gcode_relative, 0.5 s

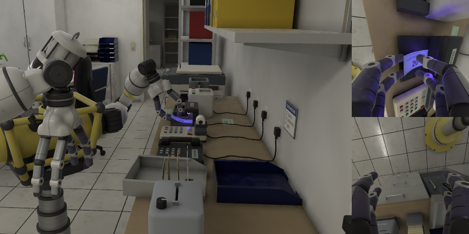R 628 -168 952, 0 0 -100, -61 79 0, 202, tips 29 -117 235, 29 116 235, -29 116 235, -29 -116 235. L 107 767 884, 35 35 -87, 61 62 49, 35, tips 29 30 234, 29 -30 235, -29 -30 235, -29 30 235. Camera 1635 -585 1442, -72 64 -27, 66 75 1

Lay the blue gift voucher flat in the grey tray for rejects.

T2 G91 G1 X1.0 Y1.7 Z1.1 A0.0 B0.0 C0.0 S34.4
